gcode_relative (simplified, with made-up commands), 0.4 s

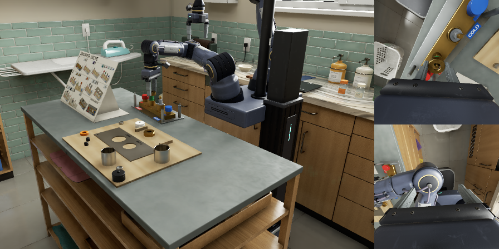R 371 70 346, 0 0 -100, 0 -100 0, 110. L 341 403 100, 0 -1 -100, -42 91 -1, 41. Base. Camera -947 1272 563, 70 -60 -38, -65 -76 1

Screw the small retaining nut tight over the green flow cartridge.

T2 G91 G1 X-0.2 Y0.1 Z-9.0 A0.0 B0.0 C0.0 S30.8
